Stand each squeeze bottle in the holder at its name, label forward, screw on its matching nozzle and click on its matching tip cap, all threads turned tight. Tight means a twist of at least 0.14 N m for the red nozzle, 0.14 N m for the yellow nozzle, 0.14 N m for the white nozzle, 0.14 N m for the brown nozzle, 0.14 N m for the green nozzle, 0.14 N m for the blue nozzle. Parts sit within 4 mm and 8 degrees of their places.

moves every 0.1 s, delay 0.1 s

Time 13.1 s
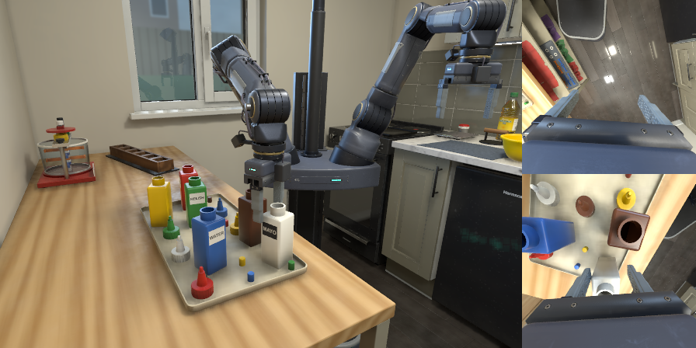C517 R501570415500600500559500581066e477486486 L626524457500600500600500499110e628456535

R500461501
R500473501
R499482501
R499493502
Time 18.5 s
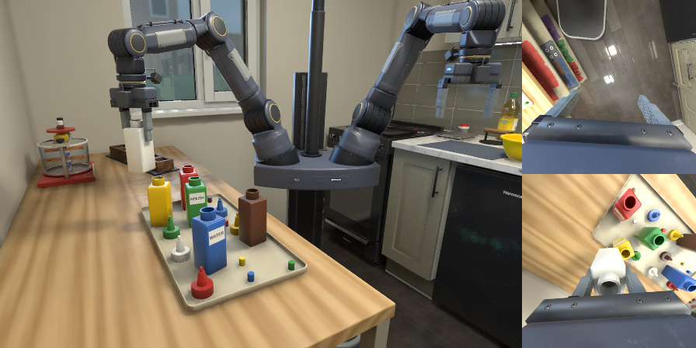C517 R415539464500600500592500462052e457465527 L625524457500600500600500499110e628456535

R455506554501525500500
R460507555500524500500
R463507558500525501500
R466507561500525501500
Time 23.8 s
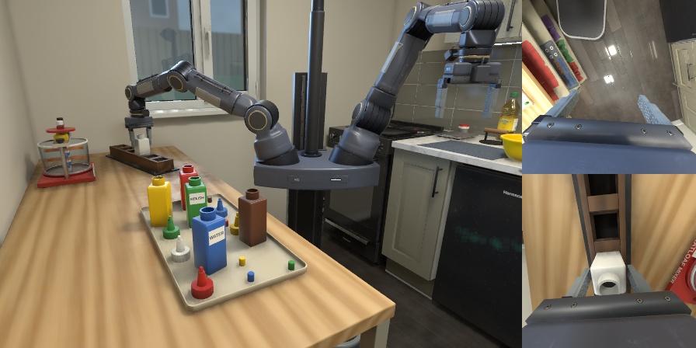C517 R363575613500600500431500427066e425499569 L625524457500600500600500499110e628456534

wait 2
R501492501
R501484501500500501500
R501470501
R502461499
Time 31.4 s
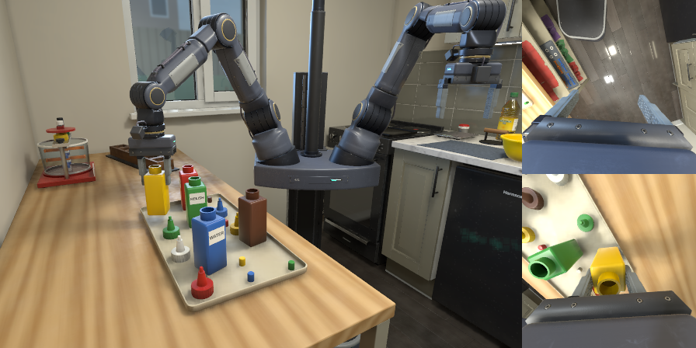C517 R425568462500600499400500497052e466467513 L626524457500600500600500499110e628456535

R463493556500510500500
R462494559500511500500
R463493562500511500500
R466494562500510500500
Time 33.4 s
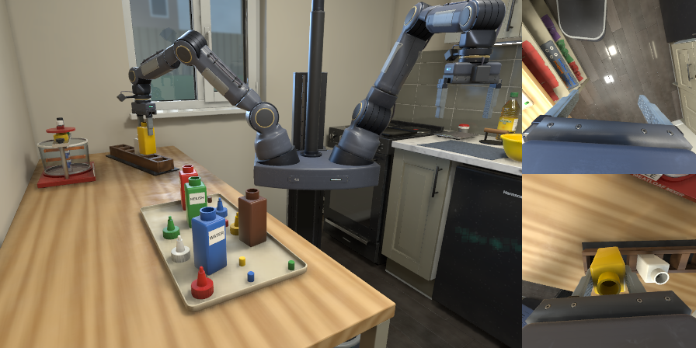C517 R378557588500600500423500564052e439476545 L625524457500600500600500499110e628456534

R498504524
R499507512501502501500
R500505503
hold
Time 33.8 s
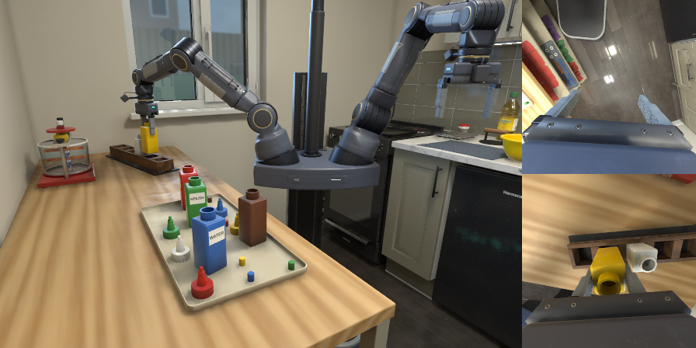C517 R377559600500600500428500569052e434481550 L625524457500600500600500499110e628456534

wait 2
R501499501
R502502501
R502507501
R502512501
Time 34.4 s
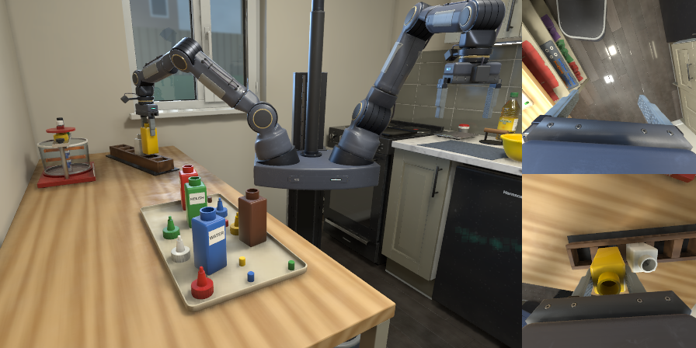C517 R377560600500600500428500569052e434481550 L625524457500600500600500499110e628456534

R501517501
R501521501
R501525501
R501523501
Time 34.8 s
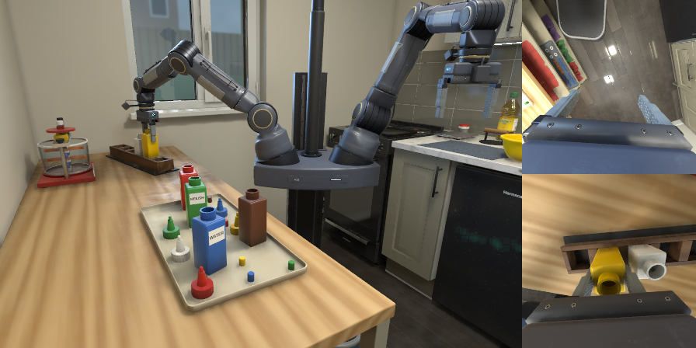C517 R377568600500600500428500569052e432483550 L625524457500600500600500499110e628456534

R501518501
R501509500
R501503500
hold
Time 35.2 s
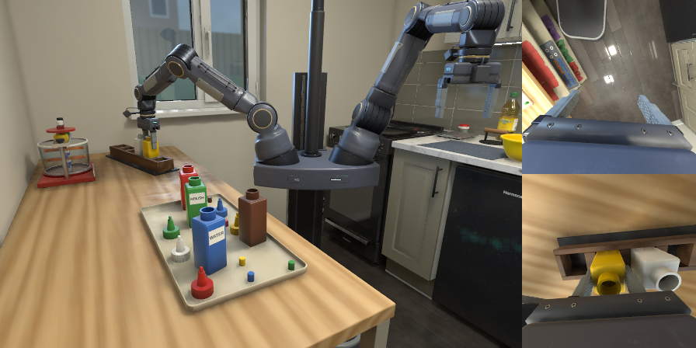C517 R377574600500600500428500569052e430486551 L625524457500600500600500499110e628456534

hold
R501499501499500500514
hold
hold
R501500500
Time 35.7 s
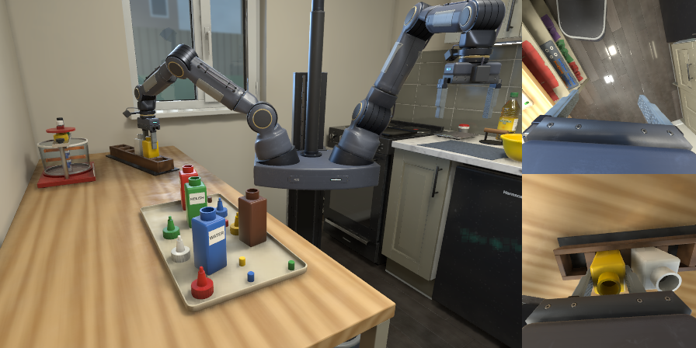C517 R377574600500600500428500569052e430486551 L625524457500600500600500499110e628456534

hold
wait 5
R501499500
hold
hold
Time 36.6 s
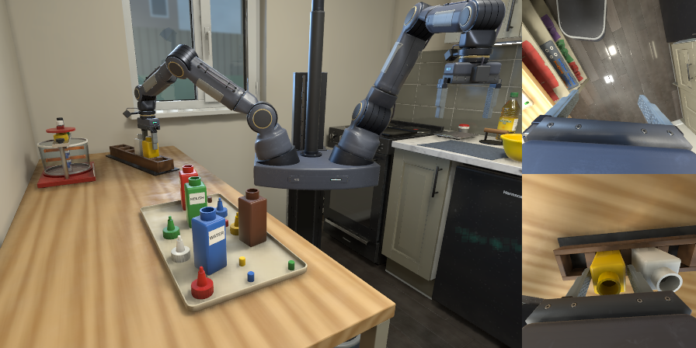C517 R377575600500600500428500569066e430486551 L625524457500600500600500499110e628456534

hold
R501492500
R501484500
R501472501
R501464500500499500500
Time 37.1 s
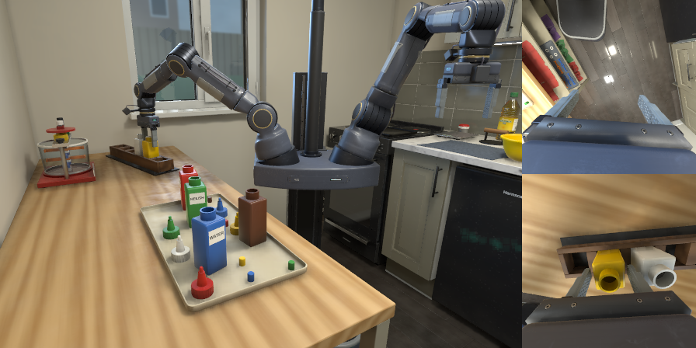C517 R377571600500600500428500569066e431485551 L625524457500600500600500499110e628456534

R501465492500495500500
R501474481500491500500
R500484466500483500500
R500492452500476500500
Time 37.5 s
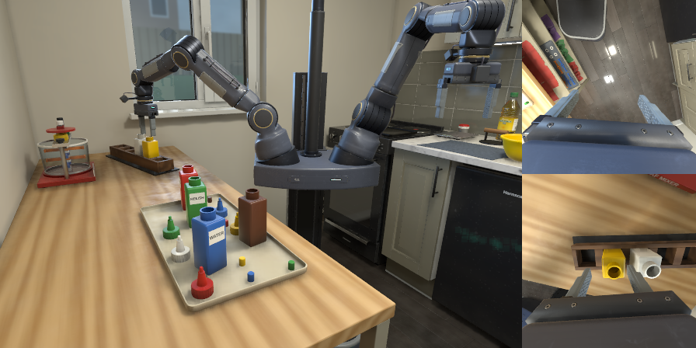C517 R377558595500600500422500562066e435479549 L625524457500600500600500499110e628456534

R501497440500471500500
R503497436500468500500
R505497434500466500500
R509497434500465500500
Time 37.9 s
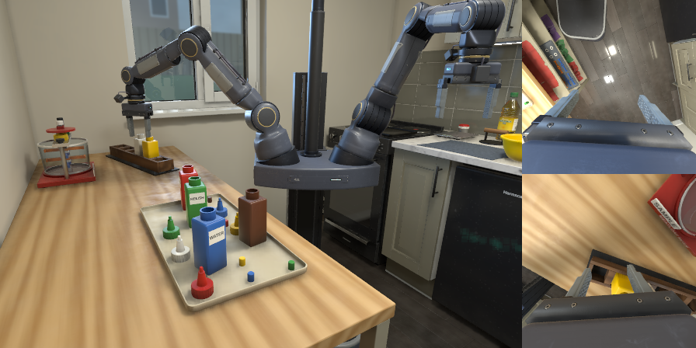C517 R377557571500600500403500525066e443472542 L625524457500600500600500499110e628456534

R513498433500463499500
R518497434500462499500
R523498438500462500500
R529498439499462500500
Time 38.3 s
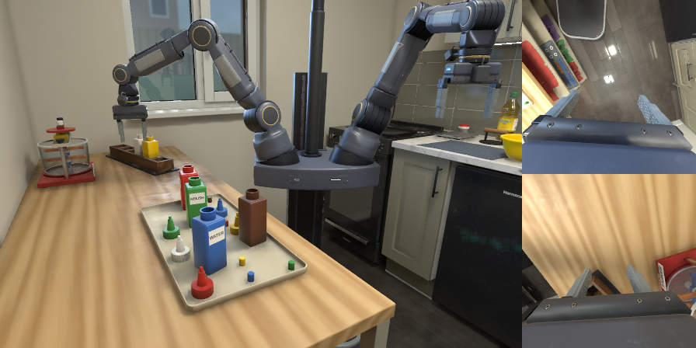C517 R381556546500600501402501479066e452466538 L625524457500600500600500499110e628456534

R534498442499461500500
R537497446500462500500
R542497449500463500500
R547498453500463499500
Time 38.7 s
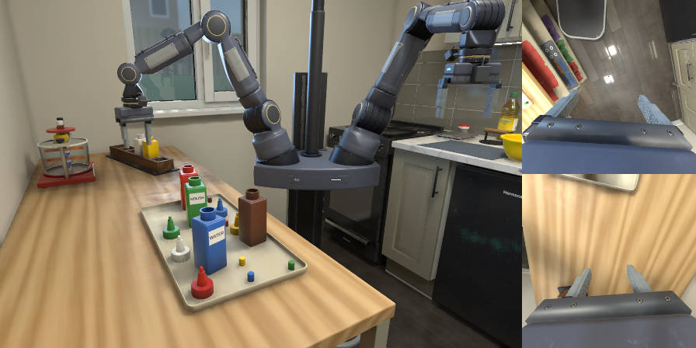C517 R393556522500600501428500430066e460460540 L625524457500600500600500499110e628456534

R551498457500464499500
R553498460499464500500
R556498462499465500500
R556498467500467499500
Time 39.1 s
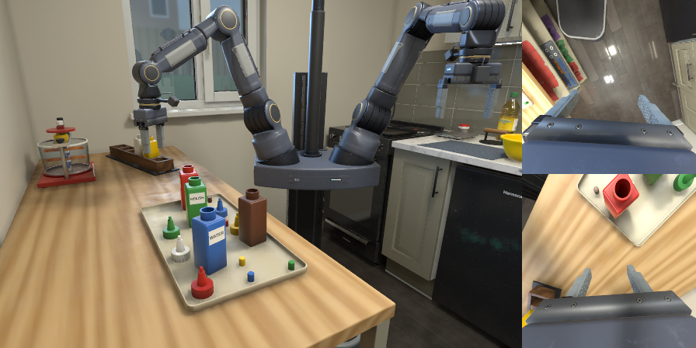C517 R413555502500600501473500404066e466457544 L625524457500600500600500499110e628456534

R553498471500470499500
R546499477500475499500
R538500482500480500500
R530503487500484500500
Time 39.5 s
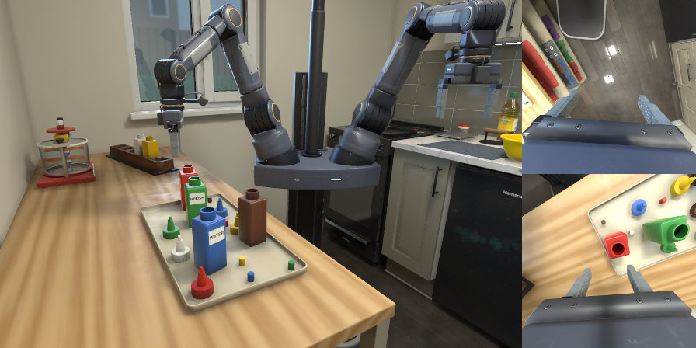C517 R436555488500600501519501402066e469456547 L626524457500600500600500499110e628456534

R518506492499490499500
R508507496
R502505499500499500500
hold
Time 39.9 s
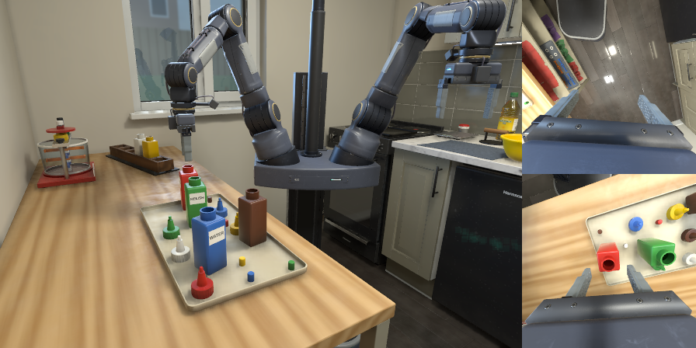C517 R442557485500600500531500405066e468456546 L626524457500600500600500499110e628456534

R500500501500500500500
hold
R500500502
R500505502
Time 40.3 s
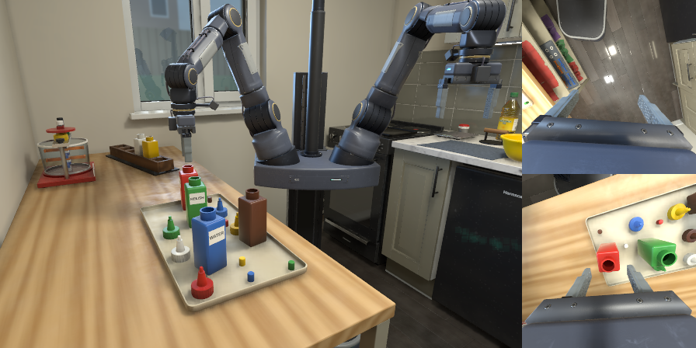C517 R442557485500600500531500405066e468456545 L626524457500600500600500499110e628456534

R500511502500499500500
R500523501
R500531502500499500500
R500533502e490508482
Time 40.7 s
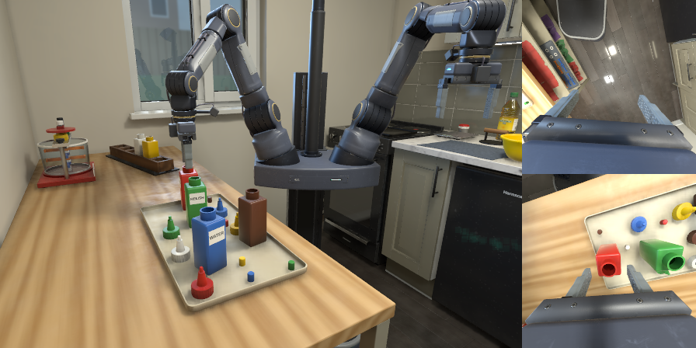C517 R442564485500600501532501405066e467457542 L626524457500600500600500499110e628456534

R500529502499499500500
R501520502
R501512501
R501505500
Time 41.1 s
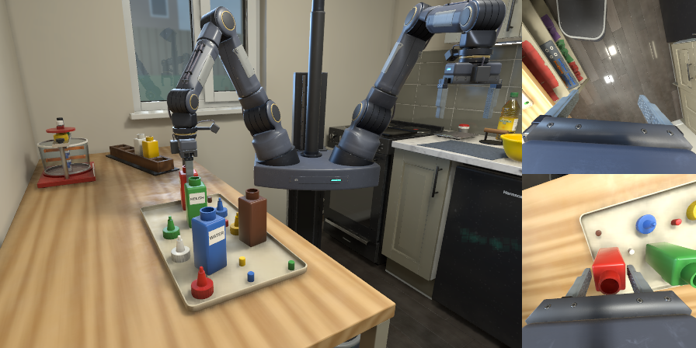C517 R442574485500600500533500406066e464459536 L625524457500600500600500499110e628456534

hold
R500499501
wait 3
R500500501500500500482
hold
hold
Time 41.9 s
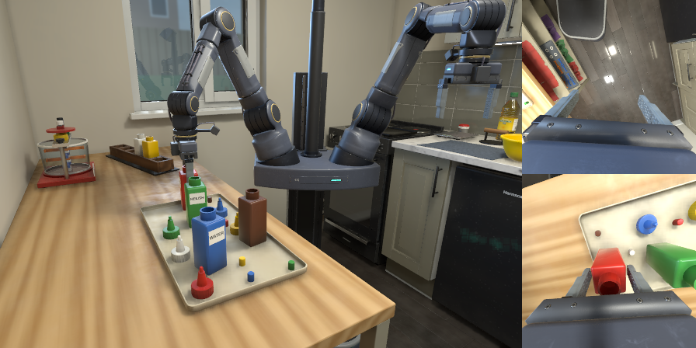C517 R442576485500600500533500406066e463460535 L626524457500600500600500499110e628456534

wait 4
R500499501500500500495
hold
hold
hold
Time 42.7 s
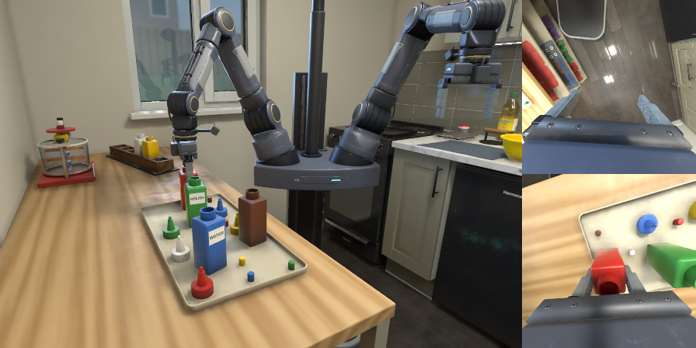C517 R442576485500600500533500406052e463460535 L626524457500600500600500499110e628456534

R501493501
R499486502500501500500
R493479506500506500500
R484479512500512500500
R471483520500521500500
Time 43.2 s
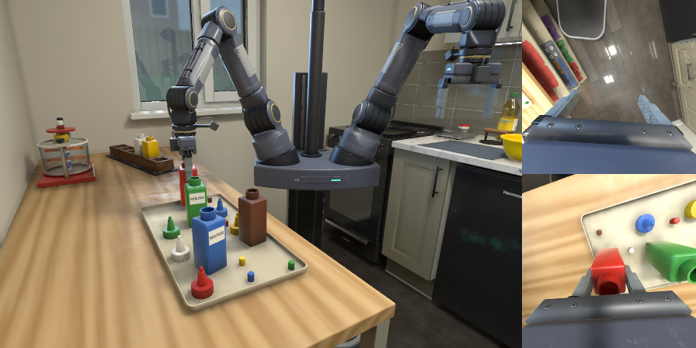C517 R441571486500600500530500405052e465459538 L626524457500600500600500499110e628456534

R460490528500529500500
R451494537500536500500
R449494541500540500500
R448493546500543501500
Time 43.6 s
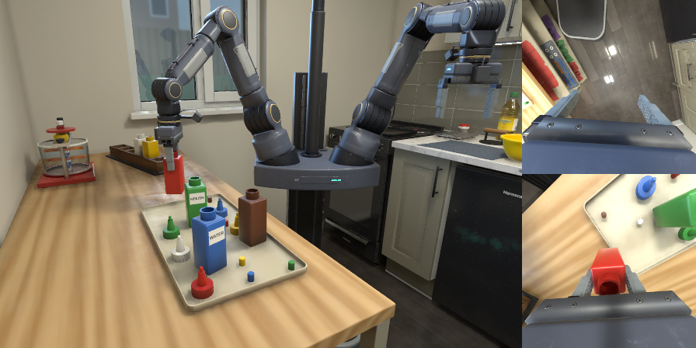C517 R427567497501600500493500400052e465458543 L626524457500600500600500499110e628456534

R453492548500543501500
R456492553500544500500
R461492555500544500500
R465493559501545500500
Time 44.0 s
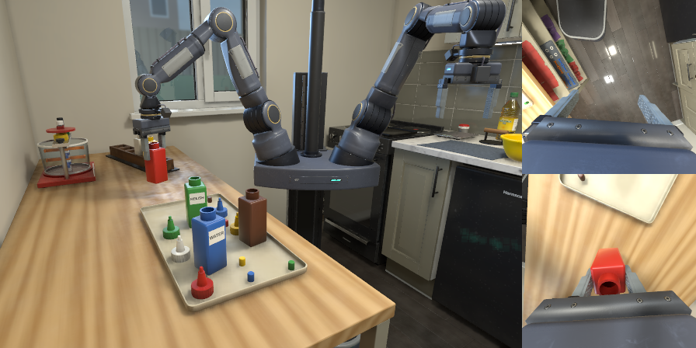C517 R407564517501600500436500423052e464458543 L625524457500600500600500499110e628456534

R470492561501545501500
R475492563500545501500
R480493560500542501500
R485494555500537500500
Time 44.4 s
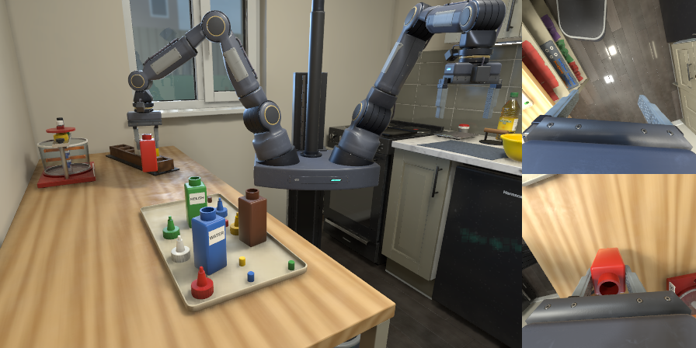C517 R395561541500600500403500477052e461460543 L625524457500600500600500499110e628456534

R488494549500532500500
R494494547500529500500
R498495549501529500500
R501495551501530500500
